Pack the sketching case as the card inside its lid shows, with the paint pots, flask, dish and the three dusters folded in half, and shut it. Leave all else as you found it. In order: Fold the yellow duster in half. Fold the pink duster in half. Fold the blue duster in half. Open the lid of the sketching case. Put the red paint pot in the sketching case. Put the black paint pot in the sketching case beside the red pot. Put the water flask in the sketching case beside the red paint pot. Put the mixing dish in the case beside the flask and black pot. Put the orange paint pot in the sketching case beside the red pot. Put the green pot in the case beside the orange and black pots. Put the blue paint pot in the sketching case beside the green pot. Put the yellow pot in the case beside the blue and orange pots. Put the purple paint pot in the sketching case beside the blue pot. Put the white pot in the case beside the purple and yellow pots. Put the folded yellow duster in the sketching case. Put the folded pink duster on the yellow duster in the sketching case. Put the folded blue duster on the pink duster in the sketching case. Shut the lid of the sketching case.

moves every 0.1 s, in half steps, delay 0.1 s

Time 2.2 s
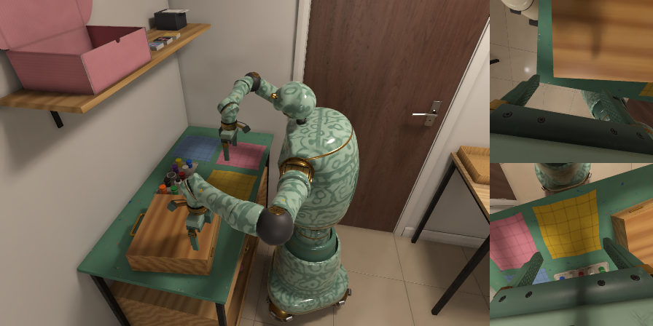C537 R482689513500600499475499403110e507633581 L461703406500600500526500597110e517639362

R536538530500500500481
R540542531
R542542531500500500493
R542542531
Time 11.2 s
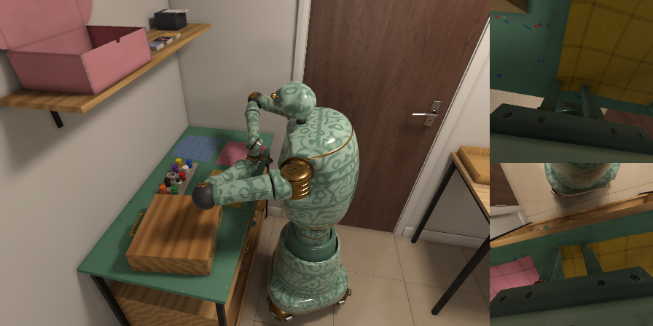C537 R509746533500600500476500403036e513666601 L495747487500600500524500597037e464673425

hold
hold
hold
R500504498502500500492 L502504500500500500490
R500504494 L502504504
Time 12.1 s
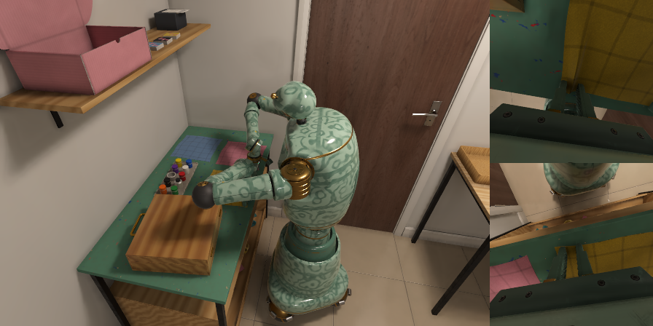C537 R508746531500600500476500403014e512667600 L496747488500600500524500597017e464673426

R499504490500500500493 L505502512500500500492
R499504490 L503502510502500500495
R499504492500500500495 L503502508
L502502506
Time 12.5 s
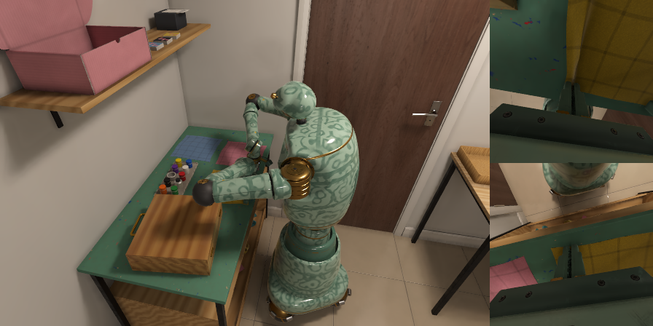C537 R508746529500600500476500403000e510667598 L496747490500600500524500597003e463673429

R500502498
hold
L500504502500500500490
hold
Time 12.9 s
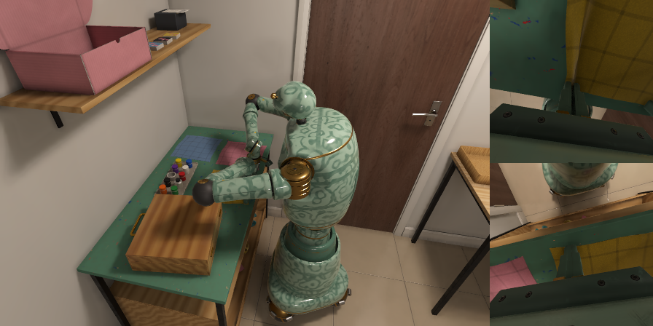C537 R508746529500600500476500403000e510667597 L496747491500600500524500597002e463673429

hold
R500498500500500500510
R500494502498500500537
R501494508
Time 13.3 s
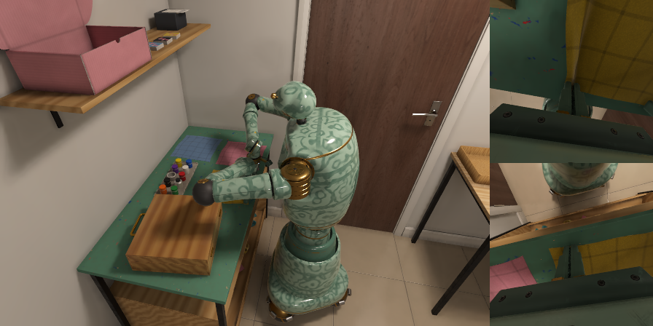C537 R508746529500600500476500403017e510667597 L496747491500600499524501597002e463673430

R499498512
R501504510
R501506508
R500504504
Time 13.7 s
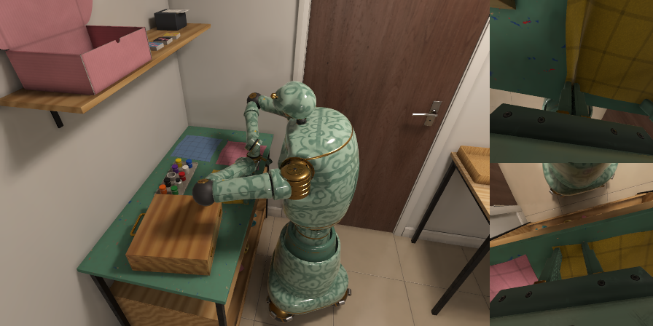C537 R508746531500600500476500403037e512666600 L496747491500600499524501597002e463673430

hold
R500502500
hold
hold
R500504500
hold
R500506502
hold
hold
R500508502
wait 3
R500506498502500500490
R500506496
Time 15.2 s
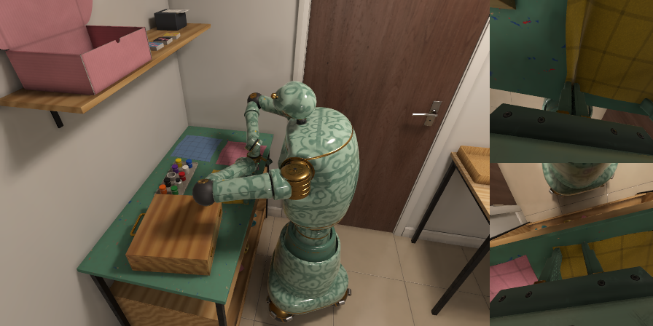C537 R508746531500600499476499403037e512667600 L496747491500600499524501597002e463673430

R497508492502500498490
R497508492500500498490
R497508492500500500490
R499506492500500500492
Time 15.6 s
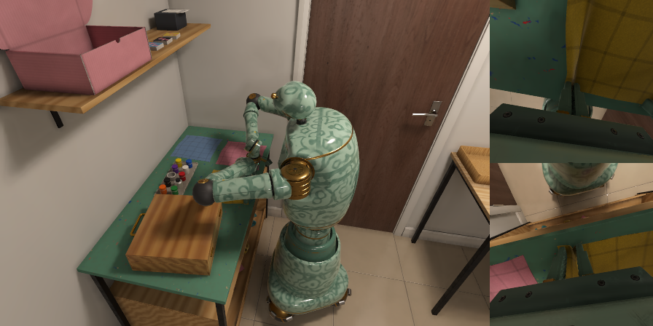C537 R507746530500600500476500403017e511667598 L496747491500600499524501597002e463673430

R497506490500500500493
R497508490500500500495
R499508492
hold
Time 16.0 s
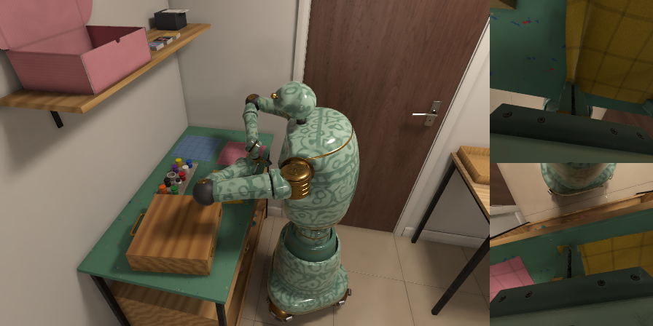C537 R507746528500600500476500403003e509667597 L496747491500600499524501597002e463673430

hold
R500506496
hold
hold
R496490498498500496500 L496486502502500496500
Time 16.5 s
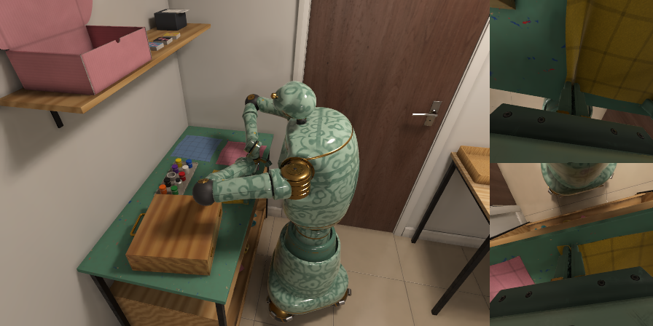C537 R507746528500600500476500403003e509667596 L496747491500600499524501597002e463673430

R490472499498500494500 L490468503502500494500
R486460501498502494500 L488458503500500494500
R484458505498502496500 L486458505498500496500
R480460505498500494500 L480460505498500496500
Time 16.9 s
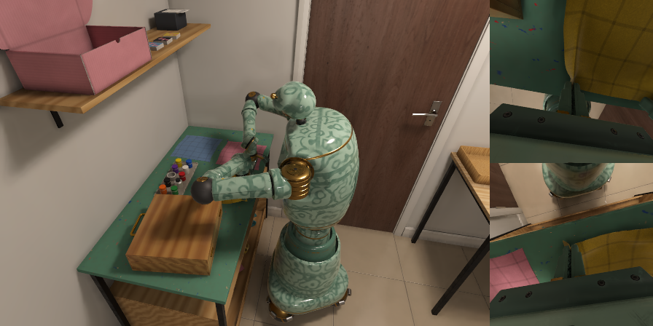C537 R504740528503600499475500403003e510664597 L494740491503600500524499597002e463669428

R476462506 L476462506500500494500
R472464506500500494500 L472464506500500494500
R472466508500500494500 L470466508498500494500
R469468510500500494500 L469470510498500494500
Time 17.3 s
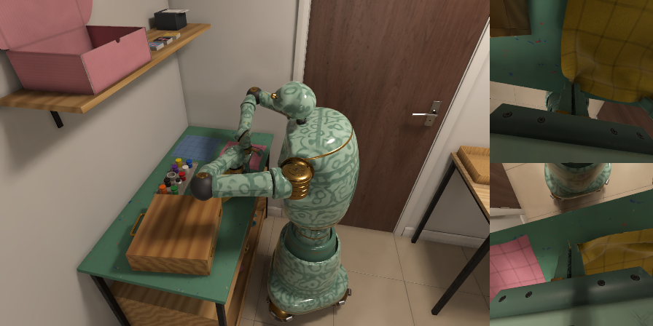C537 R499732530508600498476500403003e511658599 L489732493507600499524499597002e463663426

R467472510498500494500 L467472510
R465476509498500496500 L465474509500500496500
R463478511500500496500 L465478509500500494500
R461480511500500496500 L461482511498500494500
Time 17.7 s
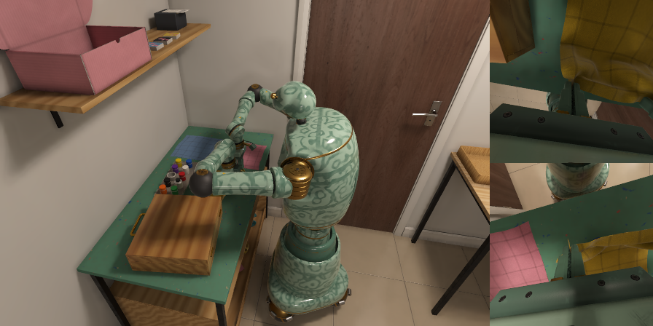C537 R491726532511599496476499403003e512655599 L481726495512599498524499597002e463659426

R459484511500500494500 L459484511498500496500
R459488513 L459488513498500496500
R459492511500500496500 L459492511500500496500e499508510
R459496511498500494500 L459496513500500496500e499512512
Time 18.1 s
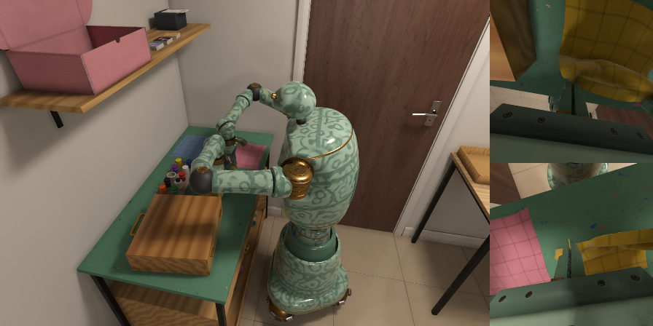C537 R482723534515599496476500403003e511652597 L472723497515599496524500597002e463658427

R457500513 L459500511500500496500
R459504513500500496500 L459504513498500496500
R459508511500500496500 L459508513498500496500
R459512511500500496500 L459512511500500496500
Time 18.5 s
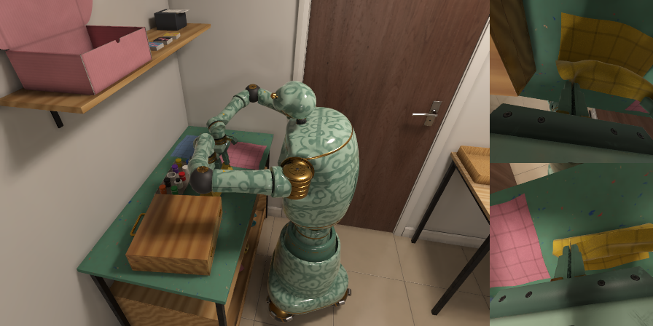C537 R473723537519598495476500403003e508653594 L463723500519598495524500597002e463660431

R461514511500500496500 L463514511500500496500
R465518511500500496500 L463518511500500496500
R467522510498500496500 L465522511500500496500
R467524510498500496500 L467524510498500496500
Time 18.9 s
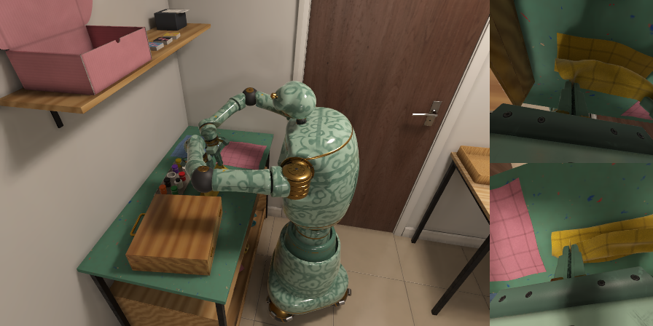C537 R464727539523597494476500403003e505655589 L454727502523597495524499597002e463663436

R467526510500500496500 L469528508498500496500
R470530508500500496500 L470530508500500498500
R476530506 L476530508500500498500
R486518503500500500500 L486518505
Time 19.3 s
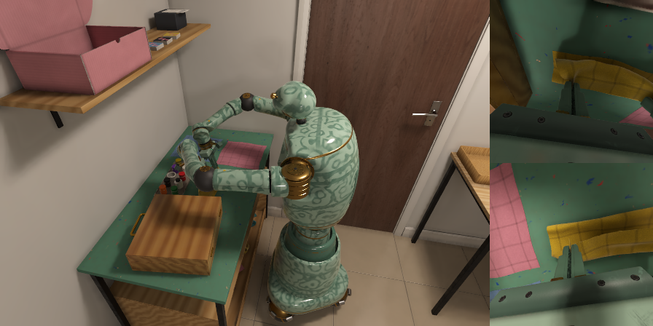C537 R457733541527596493476500403003e501660584 L447733504527596494524499597002e464669442

L496506500
hold
R502500500
hold
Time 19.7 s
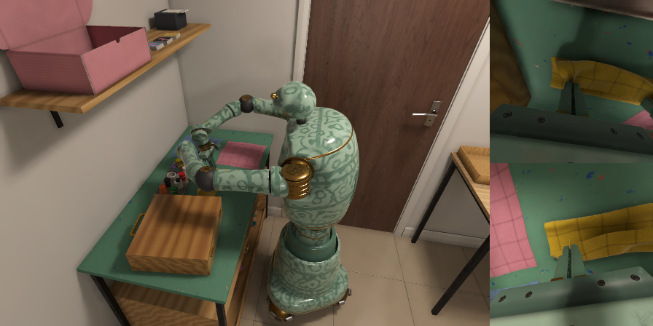C537 R456734541527596493476500403003e500661582 L446735504527596494525500597002e464670444

hold
hold
R506486498 L508486499
R512472497 L514472497500500502500
R520458495500500502500 L518460495
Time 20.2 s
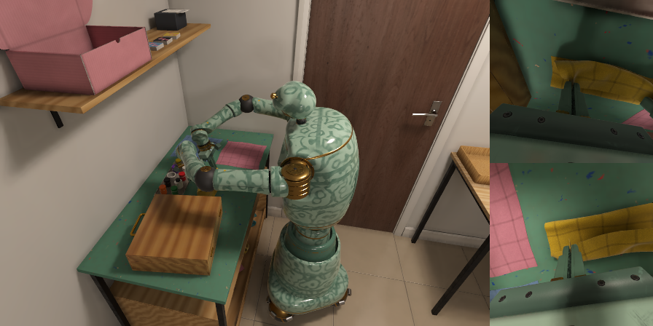C537 R456734541527596493476500403003e501661582 L447734505527596494525500597002e464670444

R524452494500502504500 L522452492500500502500
R526446494502502504500 L526446492500500504500
R526446494502500504500 L526446492500498504500
R526446492500500504500 L526448492500500504500
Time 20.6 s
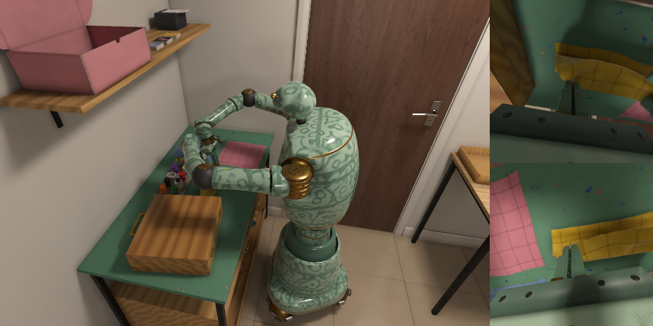C537 R461724540524597494475500403003e504654587 L451724503524597494524500597002e463663439

R528448492500500504500 L528450492500500502500
R530450492 L530452492500500502500
R531454492502500502500 L531452490500500504500
R533456492500500502500 L535456489
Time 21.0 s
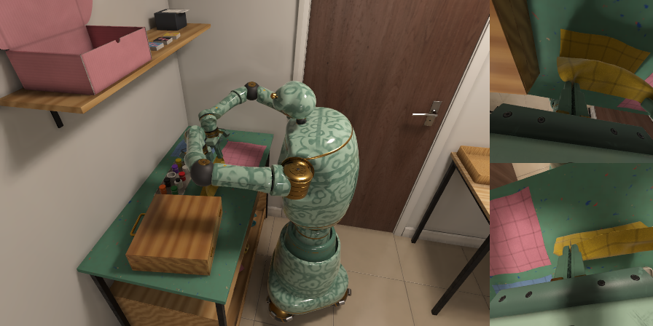C537 R467713539521598495475500403003e507647591 L457714502521598495524500597002e464655435

R537456489500500504500 L537456489500500502500
R539460489 L541458489500500502500
R541462487500500502500 L543462489500500502500
R543462485500500502500 L543464487500500502500
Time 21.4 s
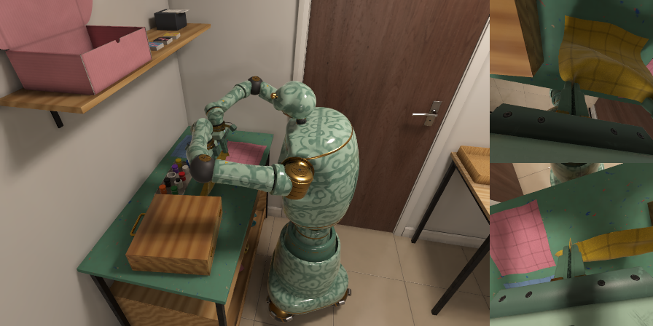C537 R474704537518598495475500403003e511642594 L465704500518598495524500597002e465647430

R545464485502500502500 L543464487500500502500
R545464487500500502500 L545464487500500502500
R545464487500500502500 L545464485500500502500
R545464487500500504500 L545466487500500502500e507478485
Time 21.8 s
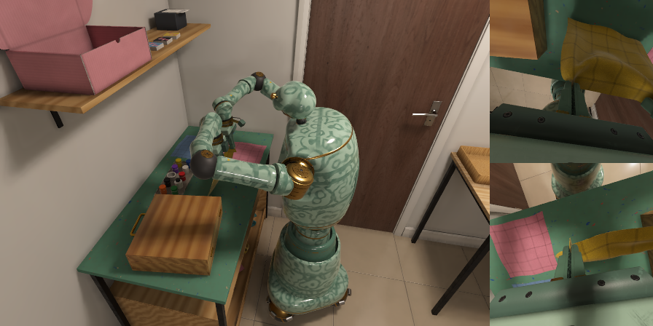C537 R484696534516599496475500403003e515637597 L474697497516599496524500597002e467640427

R543466485e510488503 L545466487500500502500e509478487
R533474488e508490503 L535474489500500502500
R524482492500500500500 L524482492500500502500
R512490497 L512490497
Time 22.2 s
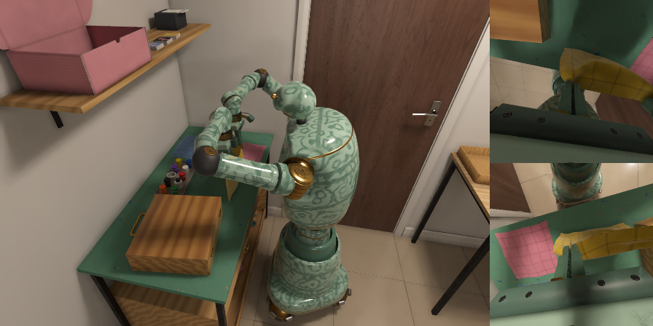C537 R493689531514599496475500403003e518634598 L483690494514599497524500597002e469635424

R506496500
hold
hold
hold
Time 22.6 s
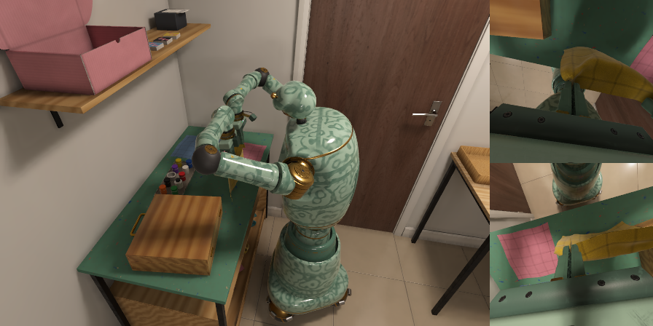C537 R494688531514599496475500403003e519633598 L484689494514599497524500597002e470634424

hold
hold
R502498498
hold
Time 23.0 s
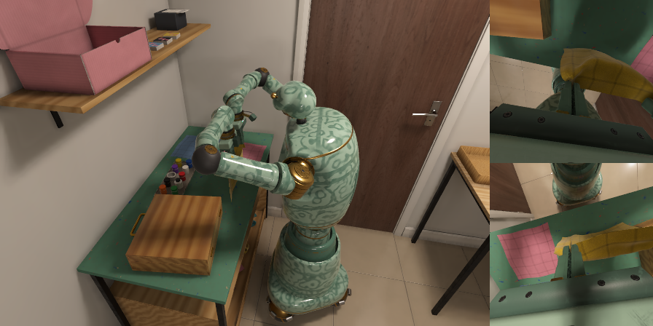C537 R494688531514599496475500403003e519633598 L484689494514599497524500597002e470634424

hold
hold
hold
hold
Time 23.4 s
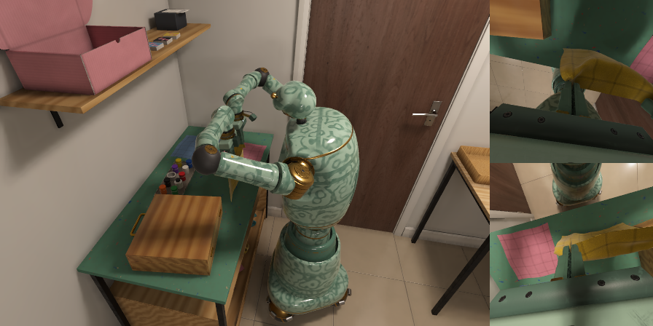C537 R494688531514599496475500403003e519633598 L484689494514599497524500597002e470634424

hold
hold
hold
hold
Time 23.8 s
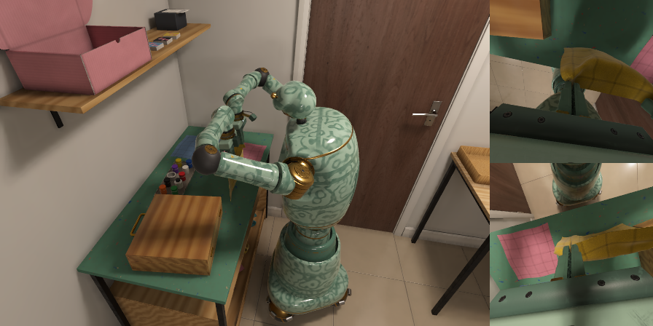C537 R494688531514599496475500403003e519633598 L484689494514599497524500597002e470634424

hold
hold
hold
hold
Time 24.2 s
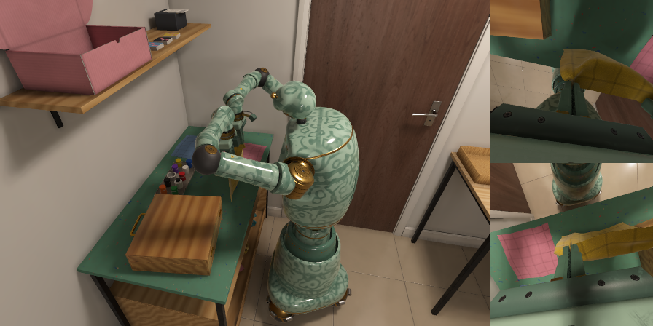C537 R494688531514599496475500403003e519633598 L484689494514599497524500597002e470634424

hold
hold
hold
hold
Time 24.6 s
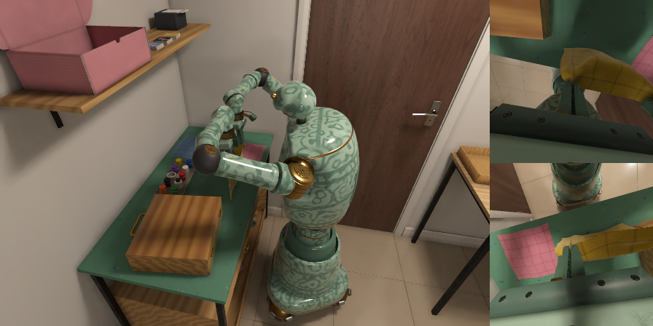C537 R494688531514599496475500403003e519633598 L484689494514599497524500597002e470634424

hold
hold
hold
hold
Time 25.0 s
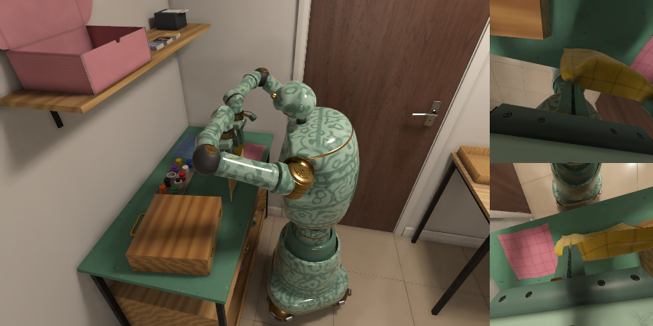C537 R494688531514599496475500403003e519633598 L484689494514599497524500597002e470634424

hold
hold
hold
hold
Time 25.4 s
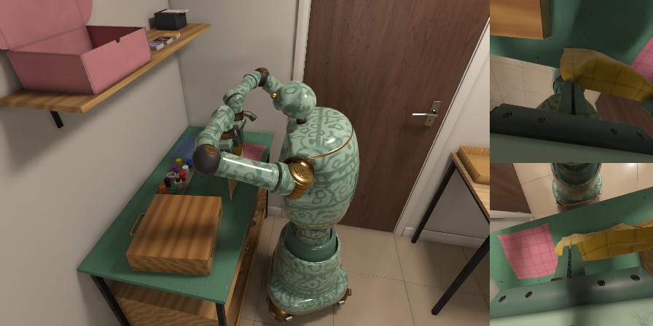C537 R494688531514599496475500403003e519633598 L484689494514599497524500597002e470634424

hold
hold
hold
hold
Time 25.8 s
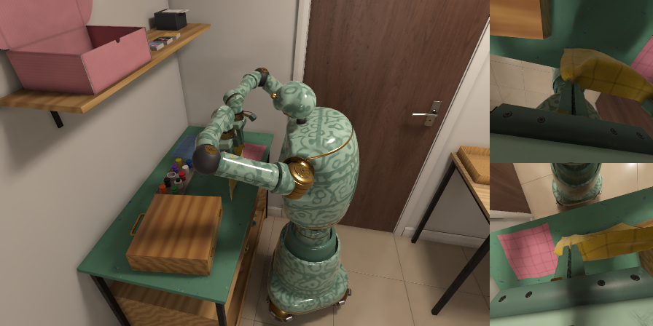C537 R494688531514599496475500403003e519633598 L484689494514599497524500597002e470634424

hold
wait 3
R492504503 L492504501
R482512507 L482510505
R471518510 L470518508
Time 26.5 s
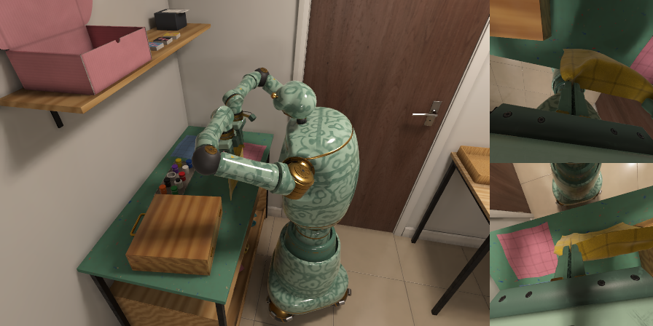C537 R493689531514599496475500403003e519633598 L483690494514599497524500597002e469634424

R465522511502498502500 L465522511
R463524511 L463524511
R463526513 L463526511502502502500
R463526513 L463526511
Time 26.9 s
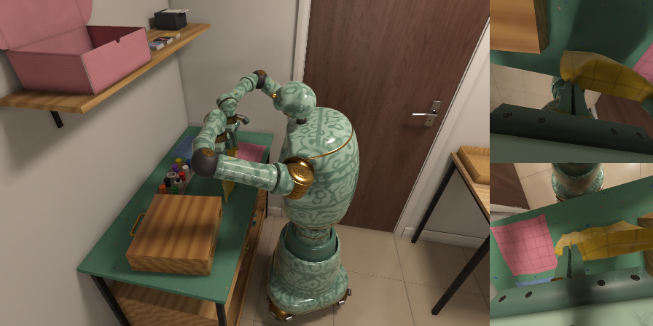C537 R485694534514599497476500403003e516635597 L475695496514599496524500597002e468638426

R465528513500500502500 L465528511
R465528511500500504500 L465528511500500504500
R465530511500500504500 L465530511
R467532510502500504500 L465532511502500504500
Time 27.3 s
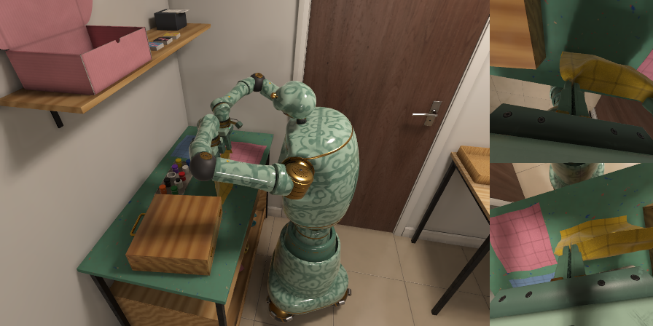C537 R477700536512599497476500403003e514639596 L467701499512599497525500597002e466643428

R465534511 L467536510502500504500
R467536510500500504500 L469536510500498504500
R471536510500500504500 L471534510500500504500
R475534510500500504500 L472534508502500504500
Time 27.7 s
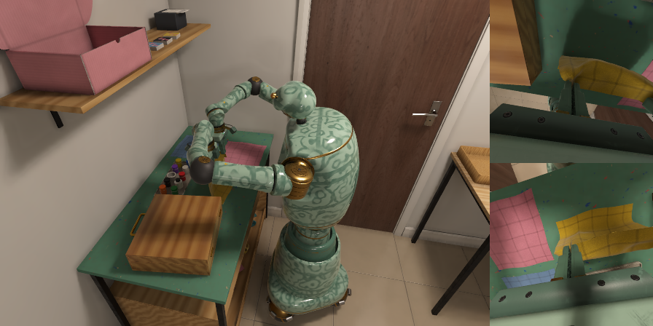C537 R469708538510599498476500403003e511643594 L459709501511599497524500597002e464649430

R474532508500500504500 L474534508502500504500
R474534506502500504500 L474534508500500504500
R474536508502500504500 L474536508500500504500e497532508
R476538508500500504500 L476538508502500504500e496534506
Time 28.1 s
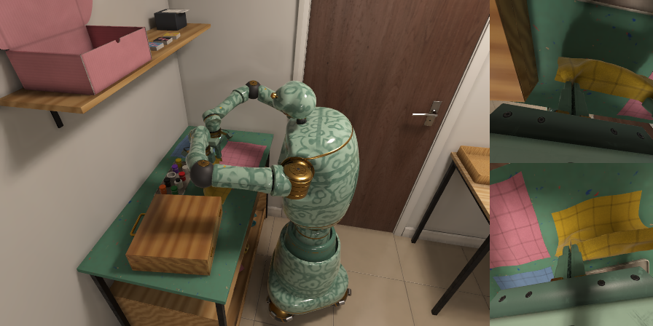C537 R463716540508600499476501403003e509647593 L454717503508600498525500597002e463655433

R474538508500500504500 L474536508e498532506
R474536508500500504500 L474536508500500504500
R476534508500500504500 L476536508
R482530505 L480530505500500504500
